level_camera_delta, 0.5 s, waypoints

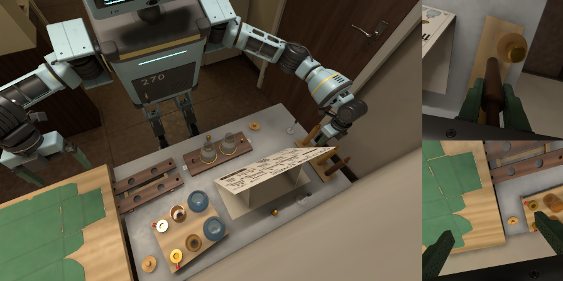R -405 500 199, 7 98 -16, 90 1 43, 110. L 514 753 453, 0 100 -1, 90 1 44, 25. Base. Camera 1604, 0 86 52, 100 0 0

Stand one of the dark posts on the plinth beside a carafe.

R500500500500500499500 L500468500500501501475 B500500500
